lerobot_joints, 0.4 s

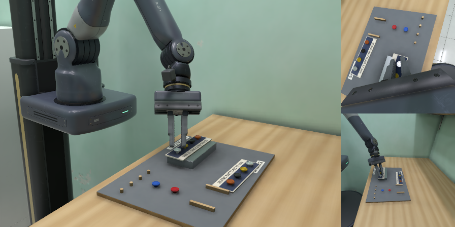R joints -4 40 107 -67 29 -67, 506 -71 63, 35 -43 -84, -78 -63 0, 16. Torso joints 473. Camera 934 -668 355, -58 76 -29, 80 61 2
{"j1.pos": -3.8, "j2.pos": 39.8, "j3.pos": 106.9, "j4.pos": -66.6, "j5.pos": 29.3, "j6.pos": -66.8, "grip.pos": 14, "t1.pos": 472.9}

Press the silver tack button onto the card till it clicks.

{"j1.pos": -3.8, "j2.pos": 39.8, "j3.pos": 106.9, "j4.pos": -66.6, "j5.pos": 29.3, "j6.pos": -66.7, "grip.pos": 0, "t1.pos": 472.9}
